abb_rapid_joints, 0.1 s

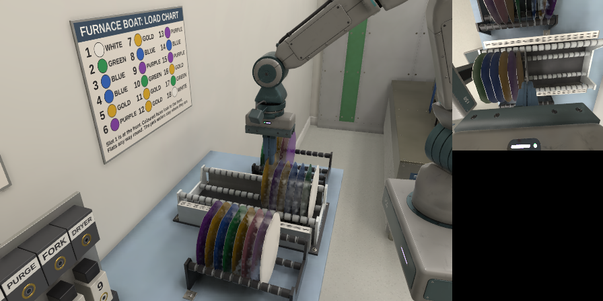R joints -26 15 -28 116 9 51 92, 480 9 179, 0 0 -100, 99 -17 0, 0. Torso joints 532. Base. Camera 404 749 572, 22 -87 -44, -97 -22 -5
MoveAbsJ [-25.9,14.7,-28.3,115.8,9.0,51.3,92.2], vmax, fine, tool0;
g_MoveTo 0.0;
Set_torso [532.1];
Set_base [0.0,0.0,0.0];

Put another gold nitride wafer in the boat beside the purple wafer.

MoveAbsJ [-25.5,15.5,-28.1,116.4,9.5,50.1,91.6], vmax, fine, tool0;
Set_base [0.2,0.0,0.0];
